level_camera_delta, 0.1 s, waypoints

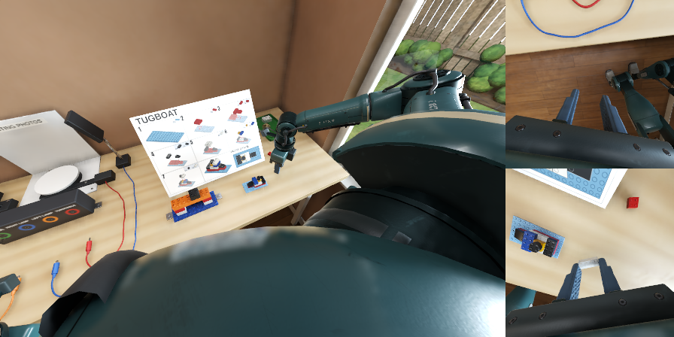R 105 518 433, 0 100 3, 49 -3 87, 31. L -399 484 -49, 1 100 1, 99 -2 11, 38. Base. Head -38 51. Camera 1352, 0 77 64, 100 0 0

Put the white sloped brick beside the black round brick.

R483487492504546500469 L501500500499500500501 B500500500 E495499
